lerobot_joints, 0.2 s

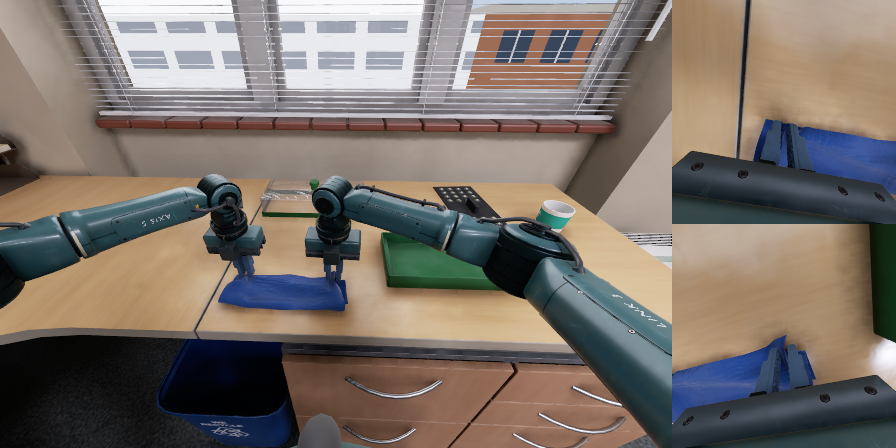R joints 76 11 -80 73 73 -92 69, 522 -20 765, 3 0 -100, -15 -99 -1, 12. L joints 83 35 -90 80 -96 82 -142, 546 185 763, 4 -2 -100, -13 -99 2, 10. Torso joints 258. Base. Head -3 36. Camera 117 -4 1201, 81 -4 -59, -5 -100 0
{"right_j1.pos": 76.2, "right_j2.pos": 11.4, "right_j3.pos": -80.0, "right_j4.pos": 73.3, "right_j5.pos": 73.3, "right_j6.pos": -91.9, "right_j7.pos": 68.8, "right_grip.pos": 11, "left_j1.pos": 83.1, "left_j2.pos": 34.5, "left_j3.pos": -90.5, "left_j4.pos": 79.7, "left_j5.pos": -95.5, "left_j6.pos": 82.3, "left_j7.pos": -142.0, "left_grip.pos": 9, "t1.pos": 257.7, "forward.pos": 0.0, "left.pos": 0.0, "turn_left.pos": 0.0, "pan.pos": -2.9, "tilt.pos": 35.9}

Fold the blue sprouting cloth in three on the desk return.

{"right_j1.pos": 75.8, "right_j2.pos": 12.1, "right_j3.pos": -80.0, "right_j4.pos": 73.8, "right_j5.pos": 73.2, "right_j6.pos": -91.5, "right_j7.pos": 68.5, "right_grip.pos": 28, "left_j1.pos": 82.9, "left_j2.pos": 34.6, "left_j3.pos": -90.7, "left_j4.pos": 79.4, "left_j5.pos": -95.8, "left_j6.pos": 82.2, "left_j7.pos": -142.6, "left_grip.pos": 27, "t1.pos": 257.7, "forward.pos": 0.0, "left.pos": 0.0, "turn_left.pos": 0.0, "pan.pos": -2.9, "tilt.pos": 35.9}
